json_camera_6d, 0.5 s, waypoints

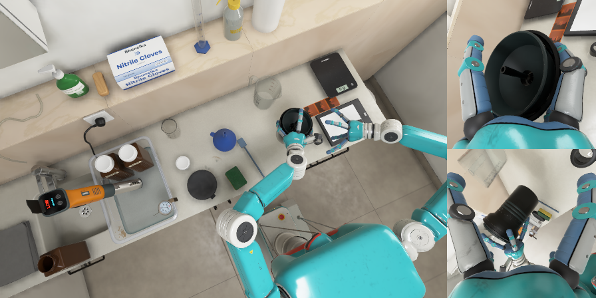R 428 -75 1002, -85 -5 52, -19 96 -22, 126, tips 0 -92 110, 92 0 111, 0 92 111, -92 0 111. L 283 -90 974, 19 -70 69, 98 21 -5, 115, tips 0 64 124, 76 0 122, 0 -65 124, -87 0 116. Camera 1150, 0 -23 -97
{"right": {"position": [0.428, -0.075, 1.002], "rotation": [0.487, 0.289, 0.824, -0.191, 0.956, -0.223], "gripper": 0.126, "thumb": [0.000, -0.092, 0.110], "index": [0.092, 0.000, 0.111], "middle": [0.000, 0.092, 0.111], "ring": [-0.092, 0.000, 0.111]}, "left": {"position": [0.283, -0.090, 0.974], "rotation": [0.111, -0.685, -0.720, 0.976, 0.210, -0.050], "gripper": 0.115, "thumb": [0.000, 0.064, 0.124], "index": [0.076, 0.000, 0.122], "middle": [0.000, -0.065, 0.124], "ring": [-0.087, 0.000, 0.116]}}

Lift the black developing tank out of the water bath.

{"right": {"position": [0.429, -0.075, 1.001], "rotation": [0.488, 0.289, 0.824, -0.191, 0.956, -0.222], "gripper": 0.126, "thumb": [0.000, -0.092, 0.110], "index": [0.092, 0.000, 0.110], "middle": [0.000, 0.092, 0.110], "ring": [-0.092, 0.000, 0.110]}, "left": {"position": [0.303, -0.081, 1.054], "rotation": [0.114, -0.696, -0.709, 0.977, 0.210, -0.049], "gripper": 0.101, "thumb": [0.000, 0.026, 0.122], "index": [0.076, 0.000, 0.121], "middle": [0.000, -0.007, 0.116], "ring": [-0.082, 0.000, 0.119]}}
